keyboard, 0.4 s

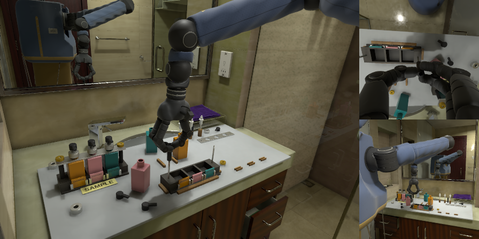R -8 378 689, -5 100 -4, -83 -6 -56, 1, tips 0 -14 158, 15 10 160, -15 10 160. Base. Camera 1348, 2 37 93, 100 -6 0

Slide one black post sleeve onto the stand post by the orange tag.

> d1 f31 w1 x1
